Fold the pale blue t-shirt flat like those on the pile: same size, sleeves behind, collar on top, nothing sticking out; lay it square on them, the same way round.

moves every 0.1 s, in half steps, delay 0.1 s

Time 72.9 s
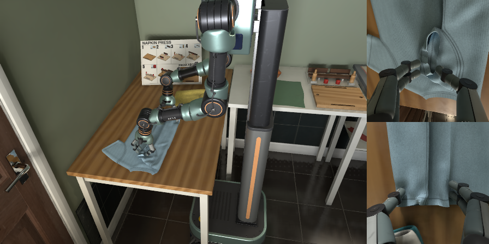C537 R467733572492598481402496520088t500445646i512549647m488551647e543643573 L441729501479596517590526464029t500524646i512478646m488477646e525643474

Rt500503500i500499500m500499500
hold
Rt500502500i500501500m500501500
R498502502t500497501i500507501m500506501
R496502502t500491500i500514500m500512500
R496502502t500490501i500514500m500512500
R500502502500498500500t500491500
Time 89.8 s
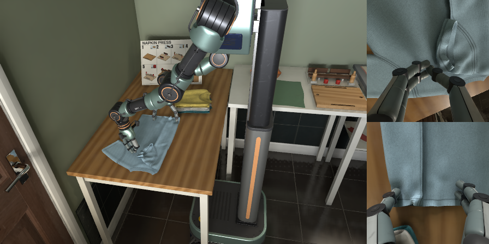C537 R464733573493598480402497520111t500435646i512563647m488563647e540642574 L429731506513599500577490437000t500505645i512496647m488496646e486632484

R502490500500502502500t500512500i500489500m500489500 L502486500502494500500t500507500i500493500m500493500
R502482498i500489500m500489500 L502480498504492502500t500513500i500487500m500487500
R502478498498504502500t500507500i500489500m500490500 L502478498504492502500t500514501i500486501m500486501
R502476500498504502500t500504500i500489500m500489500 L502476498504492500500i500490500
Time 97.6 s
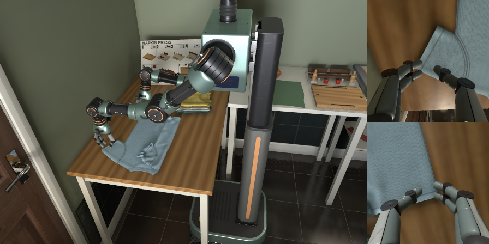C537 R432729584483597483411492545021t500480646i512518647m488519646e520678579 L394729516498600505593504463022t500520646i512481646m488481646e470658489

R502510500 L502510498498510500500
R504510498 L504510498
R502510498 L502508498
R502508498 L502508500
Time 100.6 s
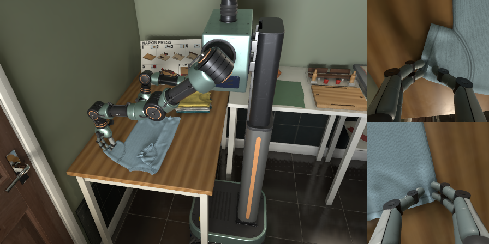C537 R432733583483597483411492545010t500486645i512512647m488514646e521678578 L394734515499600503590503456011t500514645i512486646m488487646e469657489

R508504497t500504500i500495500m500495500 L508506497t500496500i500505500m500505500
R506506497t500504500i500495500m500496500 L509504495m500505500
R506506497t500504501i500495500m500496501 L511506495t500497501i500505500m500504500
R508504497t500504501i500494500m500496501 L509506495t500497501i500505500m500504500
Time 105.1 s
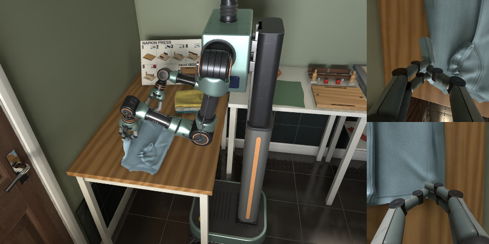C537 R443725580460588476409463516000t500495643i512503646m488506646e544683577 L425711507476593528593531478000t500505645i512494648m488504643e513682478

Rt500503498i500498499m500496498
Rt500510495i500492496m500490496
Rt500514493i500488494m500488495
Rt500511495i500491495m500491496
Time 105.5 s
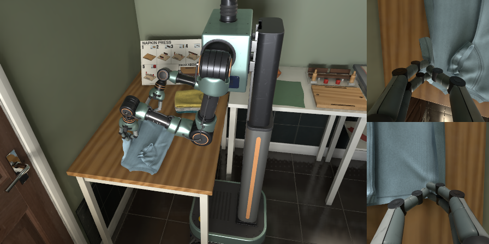C537 R443725580460588476409463516000t500497642i512504646m488504645e544683577 L425711507476593528593531478000t500505645i512494648m488504643e513682478

Rt500503499i500497499m500497499
Rt500497502i500502501m500502501
Rm500502501
R502498500t500498501
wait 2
Ri500499500
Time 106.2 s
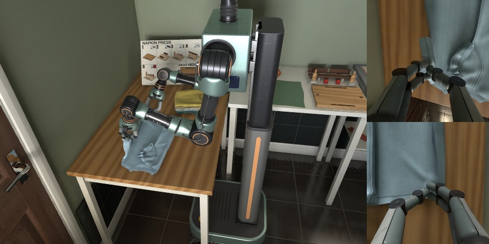C537 R443725580460588476409463516000t500495643i512505646m488505646e544683577 L425711507476593528593531478000t500505645i512494648m488504643e513682478

hold
hold
Rt500500501m500499500
hold
hold
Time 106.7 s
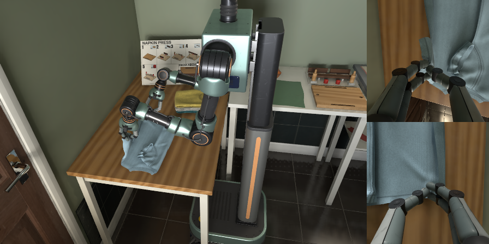C537 R443725580460588476409463516000t500495643i512505646m488505646e544683577 L425711507476593528593531478000t500505645i512494648m488504643e513682478

Rt500501500
Ri500498500
Ri500498499
Ri500498499m500498499
hold
hold
hold
hold
hold
Rt500501500i500498499
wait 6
Rt500501500
hold
hold
hold
hold
Ri500497499
hold
hold
hold
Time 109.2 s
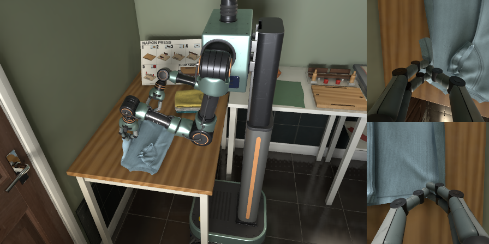C537 R443725580460588476409463516000t500496644i512504647m488505646e544683577 L425711507476593528593531478000t500504644i512494648m488504644e513682478

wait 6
Rt500502500
hold
hold
Rt500501500
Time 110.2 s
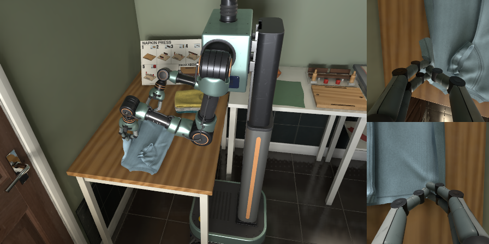C537 R443725580460588476409463516000t500497644i512504647m488505646e544683577 L425711507476593528593531478000t500504644i512494648m488504644e513682478

Rm500499500
hold
Ri500498499
hold
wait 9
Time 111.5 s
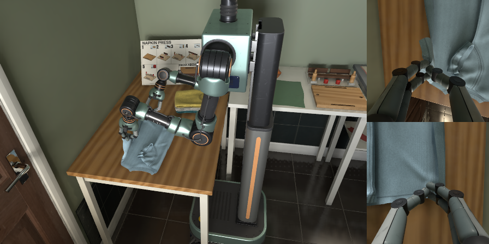C537 R443725580460588476409463516000t500497645i512505647m488506647e544683577 L425711507476593528593531478000t500504644i512494648m488504644e513682478

hold
hold
hold
hold
hold
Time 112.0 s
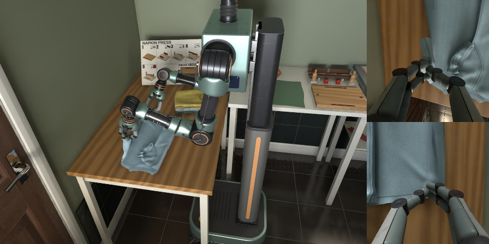C537 R443725580460588476409463516000t500497645i512505647m488506647e544683577 L425711507476593528593531478000t500504644i512495648m488504644e513682478

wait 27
R498494500500502496500 L508496499502498502500
R494492501501504494500t500497500i500501499m500502499 L514494498504498504500
R488488501501506490500t500488501i500510500m500510500 L521494496504498504500
R488488503501508488500t500480501i500518500m500515500 L521496496504498504500
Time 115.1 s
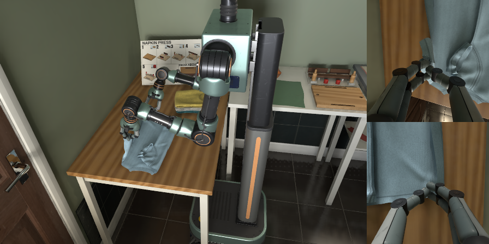C537 R442725581462590477408465517000t500496644i512505647m488506646e542683577 L426710507474592529592533480000t500504644i512495648m488504644e515682477

R486488502499508488500t500480501i500519501m500517501 L521500496504498504500
R486490502500508486500t500487500i500513500m500512500 L521500496
R483490504502510486500 L523500494502498502500
R481492504502510486500 L521500494504498502500
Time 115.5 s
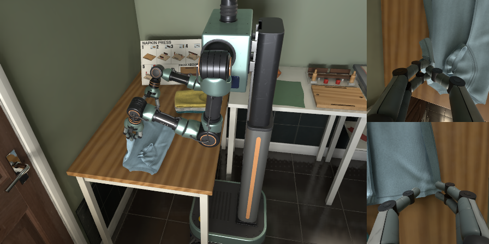C537 R439723581469593479406474523031t500475646i512524647m488523647e535682576 L430710507471591530592535481000t500504644i512495648m488504644e521683476

R481496504500508486500 L521500494504498504500
R481496504500506486500 L521500494504498504500
R481498504499506488500 L521502496504498502500
R481500504499506490500 L521502496504498502500
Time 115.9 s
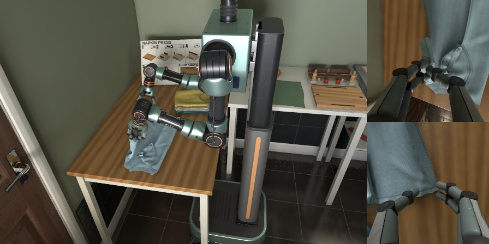C537 R435722582478596481405484528034t500474645i512525647m488525646e526680577 L434711505468589532591538484000t500504644i512495648m488504644e527683475

R483500504499506490500 L521504496502498502500
R487500505501506490500 L519504496502498504500
R488500503501504492500 L519504496504498504500
R490502501499504494500 L519502496
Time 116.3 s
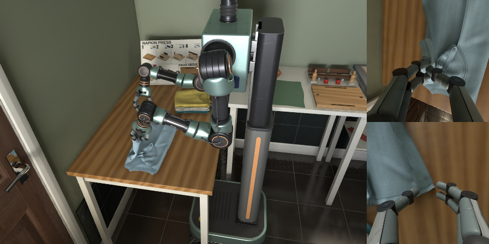C537 R432723583484597481406491532034t500474645i512525647m488525646e519678579 L438712505466588533590540486000t500504644i512495648m488504644e532683473

L513500495502498502500
L506500499
R502498500500500500500
hold
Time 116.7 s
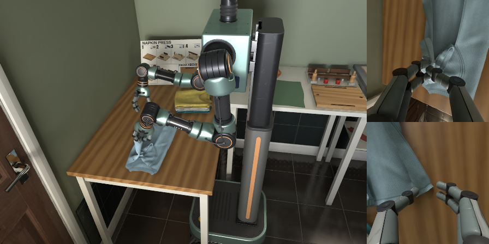C537 R431723583486597481406493533034t500474645i512525647m488525646e516676580 L440712504464587534590542487000t500504644i512495648m488504644e536682472

hold
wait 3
R502500498500492500500
R502502496500486500500
R503504494500480500500
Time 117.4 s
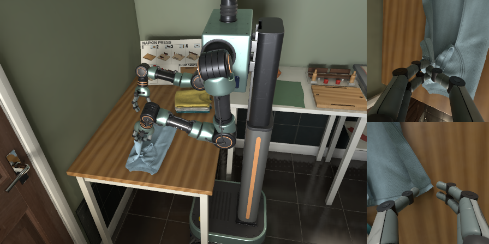C537 R431723583486597481405493532034t500474645i512525647m488525646e516676580 L440712504464587534590542487000t500504644i512495648m488504644e536682472

R503506492498476500500
R505508492498472500500
R505508494500472500500
R503508492500472500500 L502498500
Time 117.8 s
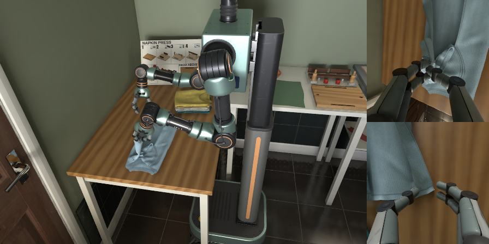C537 R431725582491597478401494513034t500474645i512525647m488525646e515676580 L440712504464587534590542487000t500504644i512495648m488504644e536682472

R503506492498474502500
R503506494498476500500
R504504496500480500500
hold
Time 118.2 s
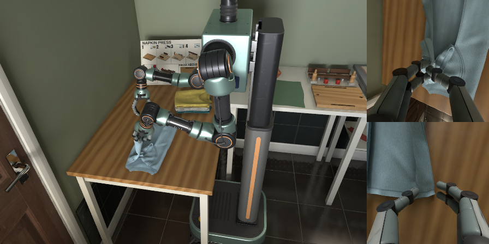C537 R431727580495597476400494495034t500474645i512525647m488525646e513675581 L440712504464587534590542487000t500504644i512495648m488504644e536682472

hold
R502498498
hold
hold
R504502498t500504499i500497499m500497499
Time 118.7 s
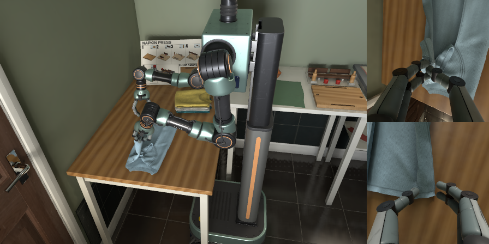C537 R432727580495597476401493493034t500474645i512525647m488525646e513675580 L440712504464587534590542487000t500504644i512495648m488504644e536682472

R508504499500502500500t500502500i500498500m500498500
R510506497500504500500t500504499i500496499m500497499
R510508497500506500500t500500501i500500501m500500501
R508510497500506500500
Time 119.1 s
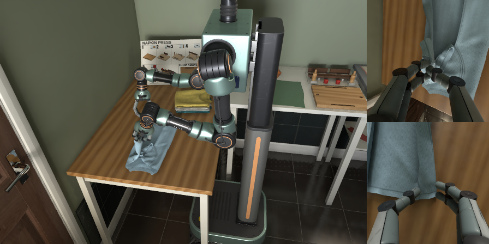C537 R433728580495597476400494494028t500477645i512522646m488523646e514675580 L440712504464587534590542487000t500504644i512495648m488504644e536682472

R508508499502506500500
R506508499
R504510498500504500500
R502510500
